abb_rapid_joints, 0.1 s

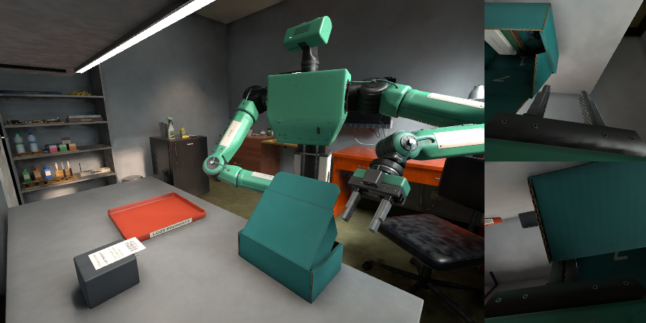R joints 43 11 -101 101 -42 -114 100, 504 -4 102, 96 -29 -7, 29 96 1, 2. L joints 51 66 -69 123 42 -49 39, 575 258 179, 63 -30 -72, 45 89 3, 51. Torso joints 689. Base. Camera 1099 256 429, -84 -48 -23, -49 87 -2
T_ROB_R: MoveAbsJ [43.3,11.4,-100.6,101.4,-41.9,-113.5,100.0], vmax, fine, tool0;
T_ROB_R: g_MoveTo 2.2;
T_ROB_L: MoveAbsJ [51.4,66.3,-68.9,123.4,41.8,-49.0,39.1], vmax, fine, tool0;
T_ROB_L: g_MoveTo 50.8;
Set_torso [689.0];
Set_base [0.0,0.0,0.0];

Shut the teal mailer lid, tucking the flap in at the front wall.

T_ROB_R: MoveAbsJ [43.2,11.5,-100.4,101.5,-41.6,-113.3,100.2], vmax, fine, tool0;
T_ROB_R: g_MoveTo 0.0;
T_ROB_L: MoveAbsJ [64.2,63.5,-70.8,118.0,69.7,-60.0,12.4], vmax, fine, tool0;
T_ROB_L: g_MoveTo 59.8;
Set_base [0.0,0.1,0.0];
